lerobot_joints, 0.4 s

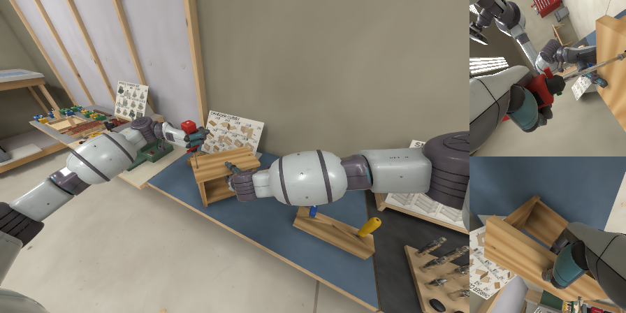R joints 114 16 -115 108 21 -47 -91, 718 227 968, 75 67 1, 1 0 -100, 11, tips 18 41 152, 26 72 154, 6 73 154. L joints 51 61 -20 96 -28 66 19, 705 304 1139, 71 -70 -4, 69 71 -12, 0, tips 12 -56 140, 27 -38 131, 8 -44 97. Torso joints 473. Base. Head 18 37. Camera 202 26 1448, 76 25 -60, 31 -95 0
{"right_j1.pos": 113.8, "right_j2.pos": 15.5, "right_j3.pos": -114.8, "right_j4.pos": 108.1, "right_j5.pos": 20.6, "right_j6.pos": -46.9, "right_j7.pos": -91.3, "right_grip.pos": 10, "right_thumb_x.pos": 18.5, "right_thumb_y.pos": 40.8, "right_thumb_z.pos": 152.2, "right_index_x.pos": 25.6, "right_index_y.pos": 72.2, "right_index_z.pos": 153.7, "right_middle_x.pos": 5.8, "right_middle_y.pos": 72.9, "right_middle_z.pos": 153.8, "left_j1.pos": 50.6, "left_j2.pos": 61.3, "left_j3.pos": -19.6, "left_j4.pos": 96.2, "left_j5.pos": -27.7, "left_j6.pos": 66.0, "left_j7.pos": 19.2, "left_grip.pos": 0, "left_thumb_x.pos": 12.4, "left_thumb_y.pos": -56.2, "left_thumb_z.pos": 140.4, "left_index_x.pos": 27.4, "left_index_y.pos": -38.1, "left_index_z.pos": 130.9, "left_middle_x.pos": 7.6, "left_middle_y.pos": -43.7, "left_middle_z.pos": 97.0, "t1.pos": 472.9, "forward.pos": 0.0, "left.pos": 0.0, "turn_left.pos": 0.0, "pan.pos": 18.2, "tilt.pos": 36.9}

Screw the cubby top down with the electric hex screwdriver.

{"right_j1.pos": 113.9, "right_j2.pos": 15.4, "right_j3.pos": -114.9, "right_j4.pos": 107.9, "right_j5.pos": 20.5, "right_j6.pos": -47.0, "right_j7.pos": -91.5, "right_grip.pos": 0, "right_thumb_x.pos": 19.1, "right_thumb_y.pos": 76.7, "right_thumb_z.pos": 136.1, "right_index_x.pos": 28.9, "right_index_y.pos": 51.2, "right_index_z.pos": 145.2, "right_middle_x.pos": 6.6, "right_middle_y.pos": 60.6, "right_middle_z.pos": 147.9, "left_j1.pos": 50.4, "left_j2.pos": 60.6, "left_j3.pos": -19.6, "left_j4.pos": 95.3, "left_j5.pos": -27.1, "left_j6.pos": 67.6, "left_j7.pos": 18.4, "left_grip.pos": 0, "left_thumb_x.pos": 17.4, "left_thumb_y.pos": -74.9, "left_thumb_z.pos": 132.8, "left_index_x.pos": 26.8, "left_index_y.pos": -34.6, "left_index_z.pos": 127.8, "left_middle_x.pos": 8.5, "left_middle_y.pos": -38.5, "left_middle_z.pos": 92.6, "t1.pos": 472.7, "forward.pos": 0.2, "left.pos": 0.1, "turn_left.pos": 0.0, "pan.pos": 18.2, "tilt.pos": 37.0}
